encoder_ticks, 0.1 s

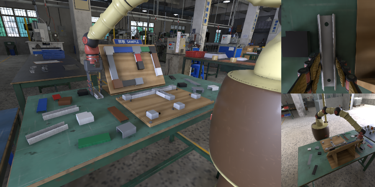R joints -13 61 18 47 0 54 29, 801 181 25, 0 0 -100, -27 -96 0, 35. Torso joints 287. Base. Camera 98 597 307, 61 -71 -36, -75 -66 2
1898,2738,2248,2583,2047,2667,2374,35,287,0,0,2048

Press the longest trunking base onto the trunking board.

1898,2727,2247,2588,2047,2674,2374,0,287,0,0,2048
